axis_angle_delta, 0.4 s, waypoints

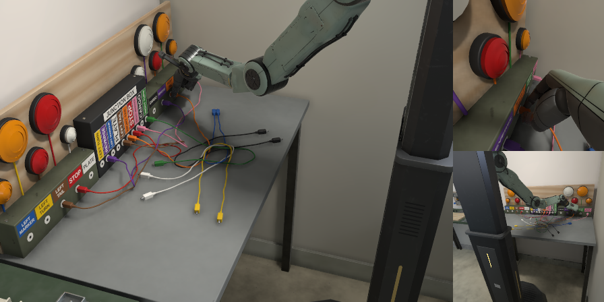R 729 -413 52, 47 1 -88, 3 -100 0, 0, tips 18 44 148, 22 71 150, 8 54 76, -14 51 67. Base. Camera -56 1116 880, 30 -79 -54, -94 -35 -1

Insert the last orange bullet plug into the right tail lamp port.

position: -0.2 0.0 0.1; rotation: -0.02 -0.55 0.84 0.6; thumb: 0.0 0.0 0.0; index: 0.0 0.1 0.0; middle: 0.0 0.0 0.0; ring: 0.0 -0.1 0.1
base: 0.0 0.0 0.1
